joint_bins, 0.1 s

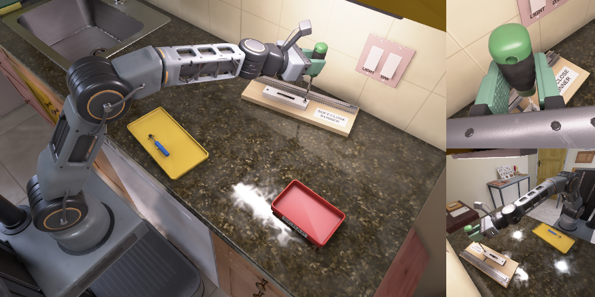R joints 18 31 76 93 -11 91, 712 -252 184, 83 -48 -30, -50 -86 -1, 30. Torso joints 404. Base. Camera 91 -520 686, 42 42 -80, 67 -74 -3

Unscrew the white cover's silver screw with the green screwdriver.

137 130 125 116 163 129 1 128 128 128 128
